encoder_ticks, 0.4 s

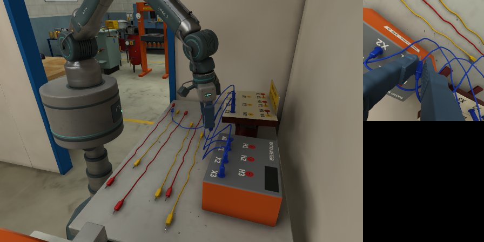R joints 36 45 83 7 47 -46, 575 -371 182, 12 3 -99, -9 100 2, 11. Torso joints 310. Base. Camera 502 -1032 532, -2 89 -46, 100 1 -2
2461,2564,2995,2133,2579,1523,11,310,0,0,2048

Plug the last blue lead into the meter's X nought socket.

2447,2570,3041,2335,2417,1446,0,310,0,0,2048
